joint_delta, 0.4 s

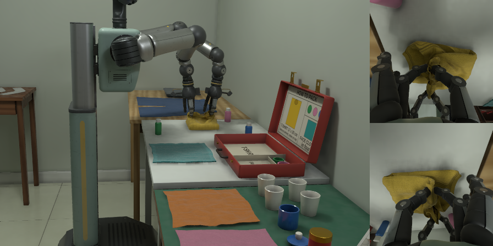R joints 104 -20 -111 83 -67 8 108, 437 181 850, 14 1 -99, 7 100 2, 2, tips 0 -9 145, 23 78 145, 0 11 147, -23 78 145. L joints 108 24 -126 89 -65 23 -121, 547 179 851, -14 -1 -99, -6 -100 1, 0, tips 0 6 145, 23 -86 142, 0 -12 146, -23 -77 145. Torso joints 680. Base. Camera -22 -1912 1312, 19 95 -24, 98 -19 3

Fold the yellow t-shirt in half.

R500502500503500499501498t500510496i500501500m500486494r500500500 L499497501497500501501499t500482490i500500500m500527486r500500500 B500500500
